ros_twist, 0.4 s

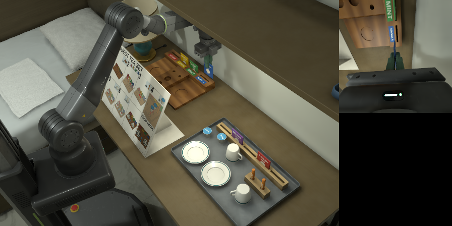R 720 183 150, -1 0 -100, 98 21 -1, 3. Base. Camera 187 -904 1126, 20 66 -72, 92 -38 -10

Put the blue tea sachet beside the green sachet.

twist: {linear: {x: 0.000, y: 0.095, z: -0.056}, angular: {x: -0.01, y: -0.02, z: 0.00}}
gripper: {position: 0.000}
cmd_vel: {linear: {x: 0.000, y: 0.000}, angular: {z: 0.000}}
